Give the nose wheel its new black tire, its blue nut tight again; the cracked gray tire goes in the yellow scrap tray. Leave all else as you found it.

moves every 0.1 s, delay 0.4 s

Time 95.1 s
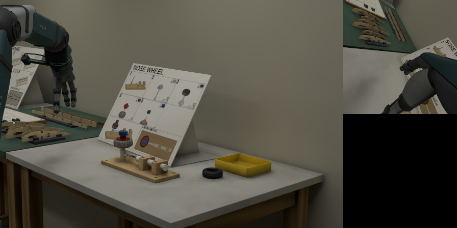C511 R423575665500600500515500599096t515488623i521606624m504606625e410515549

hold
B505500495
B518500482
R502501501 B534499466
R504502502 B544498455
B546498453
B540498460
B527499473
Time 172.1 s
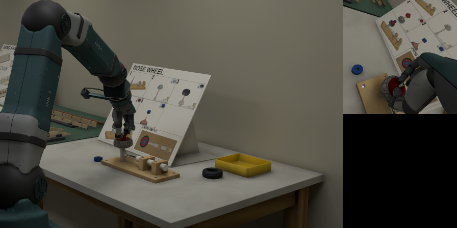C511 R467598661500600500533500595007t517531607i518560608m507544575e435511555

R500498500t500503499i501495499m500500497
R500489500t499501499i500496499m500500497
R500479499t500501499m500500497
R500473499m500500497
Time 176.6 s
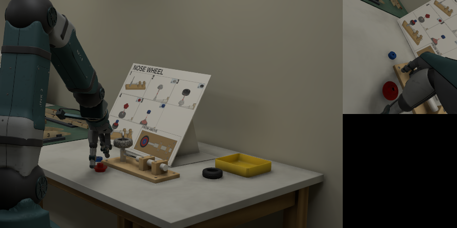C511 R451608646500600500524500597069t516490624i515602625m507544574e430508545

R517470520500503500500t500507500i500494500m500500498
R530471508501506500500t500503500i500498500m499500500
R538476499501508500500t500508500i500493500m500500499
R535484494500507500500t500498500i500501500m500500501
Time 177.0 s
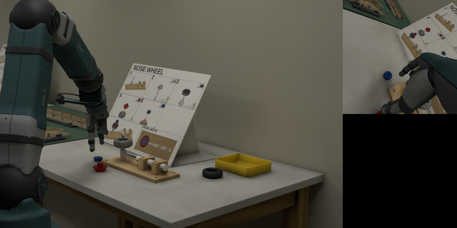C511 R449598661500600499520500598048t516504625i515591626m507544574e430510552

R526496493500505500500
R515513496
R506526498t500503500i500498500
R502526499
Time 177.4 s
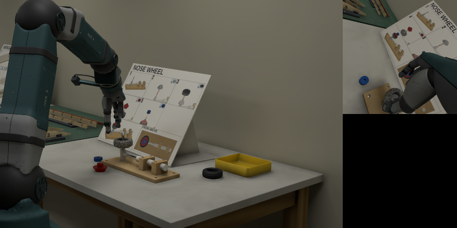C511 R463587662500600500530500595041t516509625i515585626m506544573e433510552

R501520499500500500500
R501510499t500503500i500498500
R500503500i500497500
R500500500t499503500
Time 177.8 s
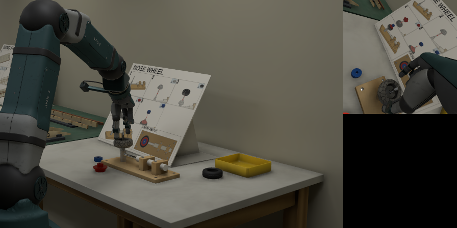C511 R467596661500600500532500595041t516509625i515586626m506544574e434511554

Ri500497500
Rt500503500i500497500
Rt500498500i500496500
Rt500499500i500500499
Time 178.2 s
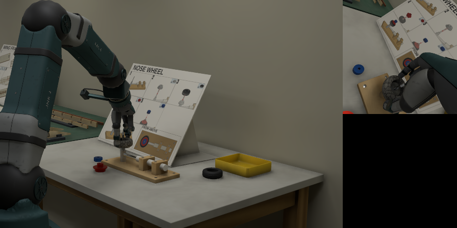C511 R467598661500600500532500595038t516511625i515583626m506544574e435511555

Rt500505499i500496499m500500499
Rt500512499i500492499m500500497
Rt501513499i501488499
Rm500500497
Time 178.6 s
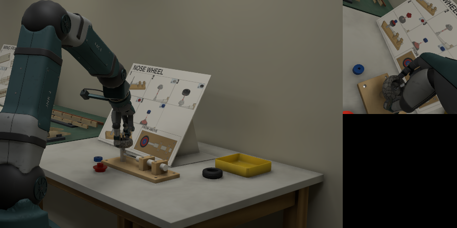C511 R467598661500600500532500595037t515511625i515580626m506544574e435512555

Rt500514498i501486498m500500497
R500495500m500500497
R500484500m500500497
R500476500m500500497
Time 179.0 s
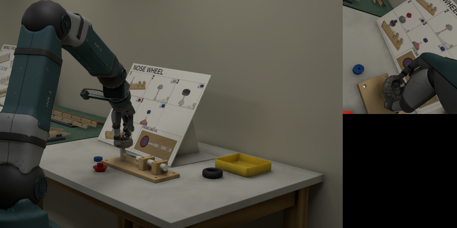C511 R467598661500600500532500595034t515513624i515580625m506544571e435512555

R500472500
R504474497500501500500m500500497
R513483490500503500500
R521490485500505500500
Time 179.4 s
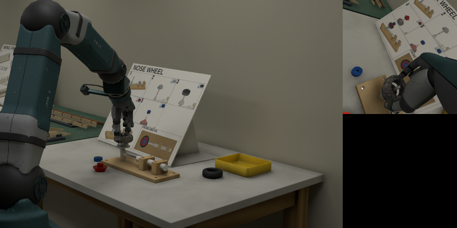C511 R467593661500600500532500595033t515514624i515579625m506544567e434511553

R525494484500506500500m500501498
R527496484500506500500
R529498485500506500500
R530499486500507500500
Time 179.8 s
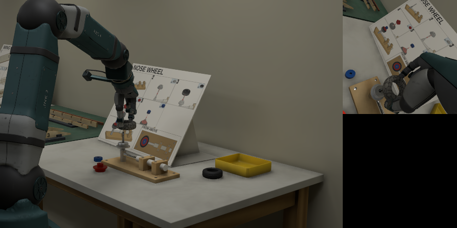C511 R472584657500600500536500593033t515514624i515579625m506544564e434509549

R531499487500507500500
R532500488499506500500
R532501489499506500500
R532501490500506499500
